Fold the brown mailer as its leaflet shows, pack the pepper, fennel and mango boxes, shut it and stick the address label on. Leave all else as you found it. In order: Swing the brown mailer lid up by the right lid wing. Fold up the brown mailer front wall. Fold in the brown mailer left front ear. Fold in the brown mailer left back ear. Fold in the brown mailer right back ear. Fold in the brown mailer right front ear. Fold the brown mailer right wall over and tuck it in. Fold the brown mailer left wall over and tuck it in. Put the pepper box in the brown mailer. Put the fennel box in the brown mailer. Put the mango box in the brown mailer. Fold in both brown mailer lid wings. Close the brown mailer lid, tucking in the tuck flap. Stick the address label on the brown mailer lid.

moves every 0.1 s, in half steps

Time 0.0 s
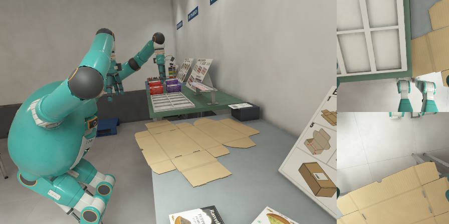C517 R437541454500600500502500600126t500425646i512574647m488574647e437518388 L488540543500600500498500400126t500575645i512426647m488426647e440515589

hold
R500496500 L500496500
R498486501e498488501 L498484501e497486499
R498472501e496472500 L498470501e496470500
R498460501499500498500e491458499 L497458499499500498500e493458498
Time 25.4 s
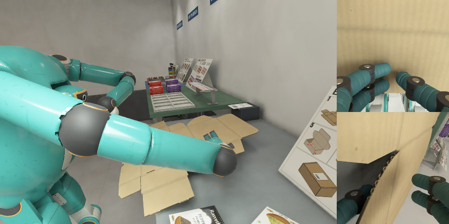C517 R533586404518535592460417539043t500470645i512530646m488530646e459532329 L445604438521598503514500401006t500512645i512489646m488489647e441532509

Rt500505500i500495500m500495500 Li500498501
Rt500505500i500495500
Rt500505500i500495500m500496500
Rt500505500i500495500m500496500
Rt500505500i500496500m500496500
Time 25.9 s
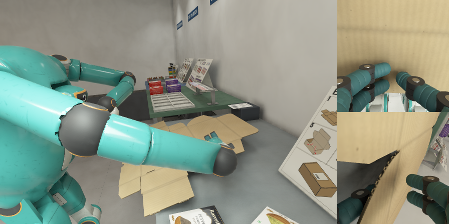C517 R533586404518535592460417539030t500477645i512523646m488524646e459532329 L445604438521598503514500401006t500512645i512489647m488489647e441532509

Rt500505500i500496500m500496500
Rt500505500i500496500m500496500
Rt500505500i500496500m500496500
Rt500505500i500496500m500496500
Rt500505500i500496500m500496500
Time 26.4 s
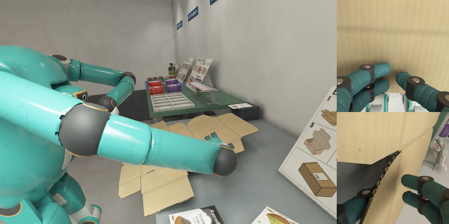C517 R533586404518535592460417539017t500484645i512518646m488518646e459532329 L445604438521598503514500401006t500512645i512489647m488489647e441532509

Rt500505500i500496500m500496500 Li500498500
Rt500505500i500496500m500496500
Rt500505500i500496500m500496500 Li500498500
Rt500501500i500495500m500496500
Rt500499500i500500501m500496500 Li500500501
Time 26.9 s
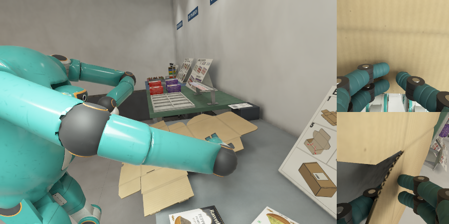C517 R533586404518535592460417539007t500489646i512513647m488513646e459532329 L445604438521598503514500401007t500512645i512488647m488489647e441532509

Ri500501500m500496501
Rm500496500
Ri500500499m500495500
Rt500501499i500499499 Li500500499
Rt500508497i500493498m500495498
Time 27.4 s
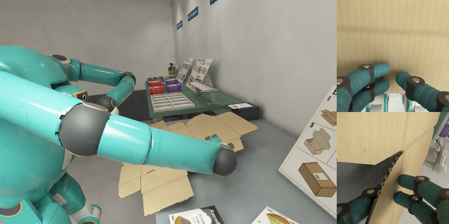C517 R533586404518535592460417539005t500488646i512514647m488507647e459532329 L445604438521598503514500401007t500512645i512488647m488489647e441532509

Rt500515493i500488496m500491495
Rt500520490i500485494m500487493
Rt500517491
Ri500486494 Li500501501
L500498500
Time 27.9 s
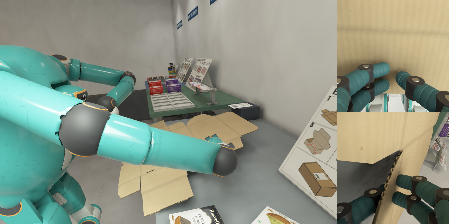C517 R533586404518535592460417539000t500492644i512511646m488505645e459532329 L445604438521598503514500401007t500512645i512488646m488489647e441532509

Rt500516492 L500494500
L500482500
L500472500
R500500500 L500464500
L500462500
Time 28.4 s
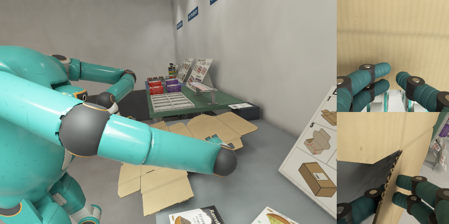C517 R533586404518535592460417539000t500492644i512511646m488505645e459532329 L445598438521598503514500401006t500512645i512489647m488489647e442529509

L506464500
L514468499501500497500
L539480495502500488500
L565490491503500480500e511480485
L582496489503500475500
